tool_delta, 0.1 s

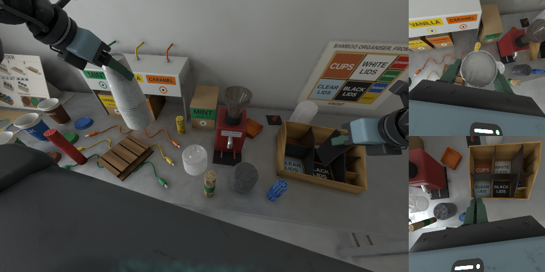R 360 313 255, 2 87 49, 100 1 -4, 3. L -229 189 394, 30 82 49, 85 1 -53, 68. Base. Head 17 49. Camera 593, 0 75 66, 100 0 0

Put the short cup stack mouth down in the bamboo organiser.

R500500500500500500501 L500500499500500500496 B505468508 E499500
